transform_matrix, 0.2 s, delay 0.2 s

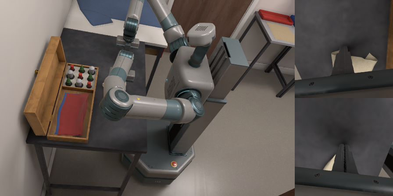R 394 -212 26, 0 0 -100, -100 0 0, 2. L 414 43 14, 0 0 -100, 100 0 0, 0. Base. Camera 510 915 1054, -19 -62 -76, -97 2 23
right matrix: 0.003 -1.000 0.003 0.394 -1.000 -0.003 0.002 -0.212 -0.002 -0.003 -1.000 0.026; gripper: 0.002
left matrix: 0.000 1.000 -0.001 0.414 1.000 0.000 0.000 0.043 0.000 -0.001 -1.000 0.014; gripper: 0.000
base: 0.000 0.000 0.000

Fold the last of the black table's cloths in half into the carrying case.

right matrix: 0.003 -1.000 0.002 0.394 -1.000 -0.003 0.002 -0.212 -0.002 -0.002 -1.000 0.026
left matrix: 0.000 1.000 -0.001 0.407 1.000 0.000 0.000 0.049 0.000 -0.001 -1.000 0.012
